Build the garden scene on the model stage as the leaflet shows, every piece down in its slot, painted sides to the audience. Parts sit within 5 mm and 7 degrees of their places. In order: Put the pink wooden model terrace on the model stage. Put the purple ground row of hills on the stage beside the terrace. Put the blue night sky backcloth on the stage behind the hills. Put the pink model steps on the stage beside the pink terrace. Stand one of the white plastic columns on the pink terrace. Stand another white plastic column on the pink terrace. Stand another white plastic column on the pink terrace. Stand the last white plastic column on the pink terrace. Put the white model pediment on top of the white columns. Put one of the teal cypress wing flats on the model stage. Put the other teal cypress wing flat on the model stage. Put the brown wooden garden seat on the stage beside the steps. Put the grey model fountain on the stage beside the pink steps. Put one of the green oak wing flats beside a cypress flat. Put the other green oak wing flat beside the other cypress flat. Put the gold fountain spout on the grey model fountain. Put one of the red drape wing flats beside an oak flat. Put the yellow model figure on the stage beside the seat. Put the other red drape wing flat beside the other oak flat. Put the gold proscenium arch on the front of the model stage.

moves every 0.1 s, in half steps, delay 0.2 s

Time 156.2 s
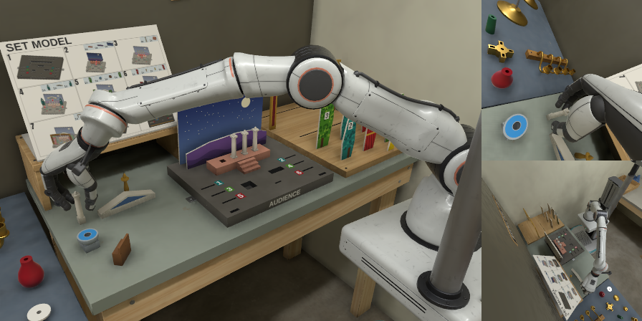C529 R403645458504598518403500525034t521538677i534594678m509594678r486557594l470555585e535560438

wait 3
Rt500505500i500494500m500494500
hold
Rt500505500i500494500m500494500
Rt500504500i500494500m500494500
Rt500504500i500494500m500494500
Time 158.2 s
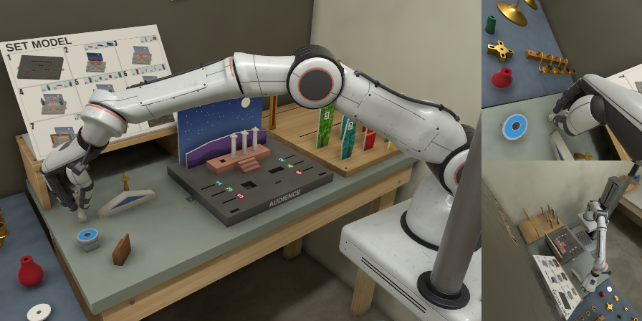C529 R403645459504598518403500525002t522553676i534575678m509577677r486557590l470556581e535560438

R548422532r500501496l500501497
R571434547498502501500r500501496l500501497
R588454559t500506498r500501496l500501497
R597474563499502498500t500507498i499496499m500495498r499501496l500501497
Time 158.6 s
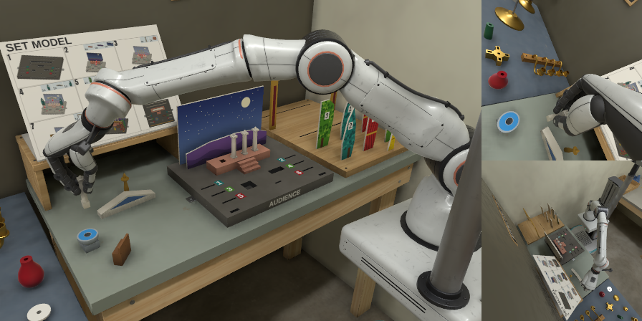C529 R410631463503598518403499525002t522552676i533575678m509577678r486557585l470557576e545546440

R599480567499502498500t500508498r499501497
R598482565r499502498l500501498
R599480567498502496500t500509497i499496498m499494497
R599480567r500502499
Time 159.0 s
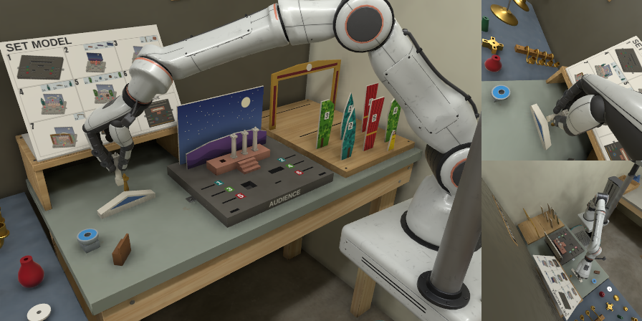C529 R430625477503598518403498526002t522553676i533575678m509576678r486559581l469559573e561530444

R599480567499502498500
R598482565499504498500
R599480567
R599480567
